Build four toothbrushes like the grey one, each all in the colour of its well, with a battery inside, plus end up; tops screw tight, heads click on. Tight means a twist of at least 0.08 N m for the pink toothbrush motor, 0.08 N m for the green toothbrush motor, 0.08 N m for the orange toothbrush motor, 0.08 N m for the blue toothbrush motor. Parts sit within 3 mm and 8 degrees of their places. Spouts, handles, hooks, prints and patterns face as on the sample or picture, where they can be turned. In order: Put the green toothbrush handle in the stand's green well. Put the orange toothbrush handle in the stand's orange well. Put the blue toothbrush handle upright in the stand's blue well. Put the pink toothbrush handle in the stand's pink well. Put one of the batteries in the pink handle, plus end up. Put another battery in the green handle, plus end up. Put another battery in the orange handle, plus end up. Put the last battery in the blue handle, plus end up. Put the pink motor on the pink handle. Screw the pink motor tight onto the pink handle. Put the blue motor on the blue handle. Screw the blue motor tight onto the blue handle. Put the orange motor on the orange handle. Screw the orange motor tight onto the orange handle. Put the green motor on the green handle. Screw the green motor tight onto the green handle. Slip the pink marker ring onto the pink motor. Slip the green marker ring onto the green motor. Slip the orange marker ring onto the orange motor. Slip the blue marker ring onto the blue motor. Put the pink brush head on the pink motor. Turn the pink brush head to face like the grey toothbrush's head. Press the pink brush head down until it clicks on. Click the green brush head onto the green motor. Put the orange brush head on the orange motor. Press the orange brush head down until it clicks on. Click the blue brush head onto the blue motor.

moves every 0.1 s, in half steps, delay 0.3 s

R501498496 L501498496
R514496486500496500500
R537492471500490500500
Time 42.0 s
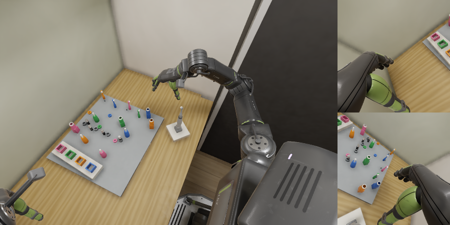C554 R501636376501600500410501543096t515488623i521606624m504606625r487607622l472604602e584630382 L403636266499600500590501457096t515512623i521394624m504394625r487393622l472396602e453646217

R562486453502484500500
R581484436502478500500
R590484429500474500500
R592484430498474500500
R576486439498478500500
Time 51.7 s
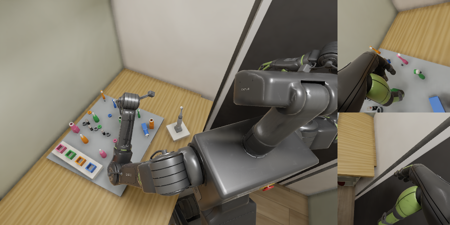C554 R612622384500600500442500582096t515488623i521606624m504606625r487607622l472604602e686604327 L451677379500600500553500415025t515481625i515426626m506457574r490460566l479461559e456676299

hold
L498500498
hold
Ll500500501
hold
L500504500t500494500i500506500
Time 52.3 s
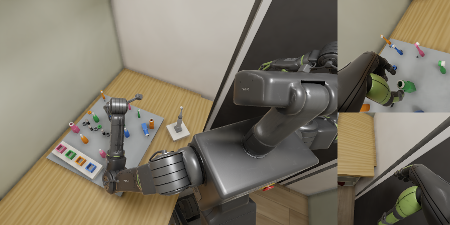C554 R613622384500600500442500582096t515488623i521606624m504606625r487607622l472604602e686604327 L442680375500600500558500419025t515481625i515426626m506457574r490460566l478461559e454676294

L500520500502498500500
L500532500502498498500t500494500i500506500l501500500
L500536498t500495500i500506500
L500528498t500495500i500506500
Lt500495500i500507500
L498502500t499495500i500507500
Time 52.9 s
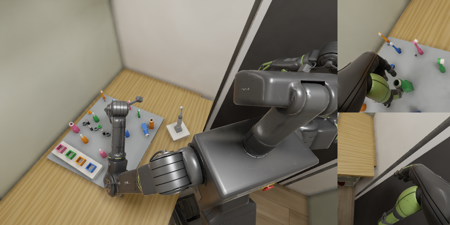C554 R613622384500600500442500582096t515488623i521606624m504606625r487607622l472604602e686604327 L443686376501600501559501419015t515474625i515432626m506457574r490460566l479461560e457678291

Lt500498499i500504499
Lt500491497i501509497m500500499r500500499l500500498
Lt502484495i503515495m500500497r500500497
Lt502481494i503516494l501500497
Lt502481494i503517494m500500497r500500497
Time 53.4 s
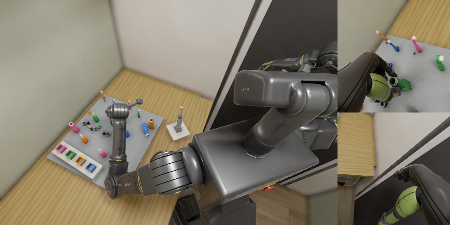C554 R613622384500600500442500582096t515488623i521606624m504606625r487607622l472604602e686604327 L443688376501600501559500419009t515472625i515438626m506457574r490460566l479461560e457679290

Lm500500497r500500497l501499497
Lm500500497
Lm500500497r500500497l500500498
Lt503482495m500500497r500499497l500500498
hold
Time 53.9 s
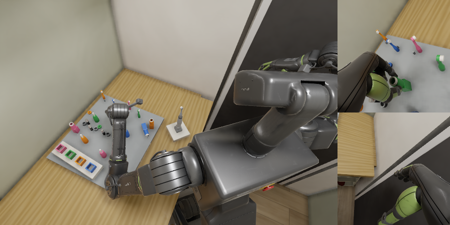C554 R612622384500600500442500582096t515488623i521606624m504606625r487607622l472604602e686604327 L443688376501600501559500419008t515470624i516439626m506457569r490460561l479460555e457679290

Lm500500497r500499498l500499498
hold
Lt503482494m500499497r500499498l500499498
hold
hold
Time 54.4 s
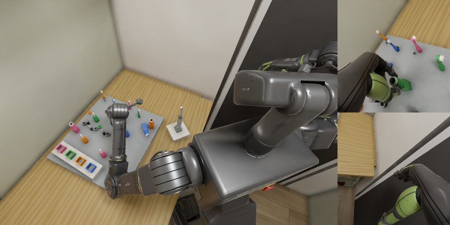C554 R612622384500600500442500582096t515488623i521606624m504606625r487607622l472604602e686604327 L443688376501600501559501419008t515470624i516439626m506456565r490459558l478460553e457679290

L498470498500504500500m500499499r500498499l500499499
L495442495500510500500
L482426485500518500500
L467424468500526500500
L445438449500532500500
